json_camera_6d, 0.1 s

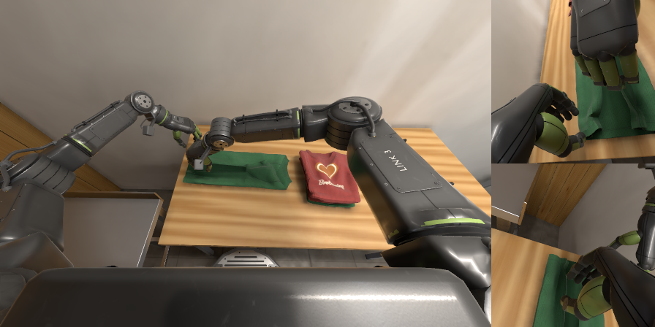R -159 15 609, 2 60 80, -92 -30 25, 28, tips 15 25 124, 21 68 125, 4 69 125, -13 69 121, -27 71 109. L -229 -80 673, -4 58 81, -96 20 -20, 28, tips 15 -25 124, 21 -68 125, 4 -68 125, -13 -69 121, -28 -71 109. Base. Head 0 55. Camera 598, 0 -57 -82
{"right": {"position": [-0.159, 0.015, 0.609], "rotation": [-0.384, 0.747, -0.543, -0.923, -0.297, 0.245], "gripper": 0.028, "thumb": [0.015, 0.025, 0.124], "index": [0.021, 0.068, 0.125], "middle": [0.004, 0.069, 0.125], "ring": [-0.013, 0.069, 0.121], "little": [-0.027, 0.071, 0.109]}, "left": {"position": [-0.229, -0.080, 0.673], "rotation": [0.281, 0.786, -0.551, -0.959, 0.205, -0.196], "gripper": 0.028, "thumb": [0.015, -0.025, 0.124], "index": [0.021, -0.068, 0.125], "middle": [0.004, -0.068, 0.125], "ring": [-0.013, -0.069, 0.121], "little": [-0.028, -0.071, 0.109]}, "base": [0.000, 0.000, 0.000], "head": [0.000, 0.960]}

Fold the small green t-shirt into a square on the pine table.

{"right": {"position": [-0.183, 0.023, 0.614], "rotation": [-0.269, 0.784, -0.560, -0.963, -0.219, 0.156], "gripper": 0.028, "thumb": [0.015, 0.025, 0.124], "index": [0.021, 0.068, 0.126], "middle": [0.004, 0.069, 0.125], "ring": [-0.012, 0.069, 0.122], "little": [-0.027, 0.071, 0.110]}, "left": {"position": [-0.225, -0.080, 0.681], "rotation": [0.144, 0.811, -0.567, -0.989, 0.109, -0.096], "gripper": 0.028, "thumb": [0.015, -0.025, 0.124], "index": [0.021, -0.069, 0.125], "middle": [0.004, -0.069, 0.125], "ring": [-0.012, -0.069, 0.122], "little": [-0.027, -0.071, 0.110]}, "base": [0.000, 0.000, 0.000], "head": [0.001, 0.960]}
